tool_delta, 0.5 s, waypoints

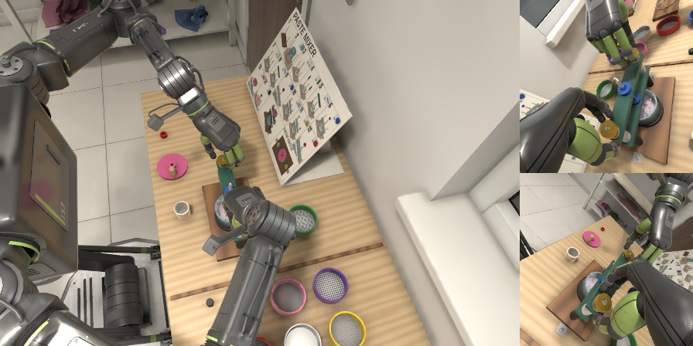R -32 755 344, -2 100 3, -44 -3 90, 37, tips 15 21 124, 24 73 125, 6 73 125, -10 40 66, -22 40 59. L -78 755 509, 3 100 -1, -84 3 54, 37, tips 16 -21 124, 24 -73 125, 6 -73 125, -10 -40 66, -22 -40 59. Base. Camera 916, 2 85 53, 100 -2 0

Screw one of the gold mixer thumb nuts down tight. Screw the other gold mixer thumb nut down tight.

R499501500500503395479t500510500i500489500m500489500r500500500l501499501 L498499500501497394489t500496500i499502500m500503500r500500500l501501501 B500500500
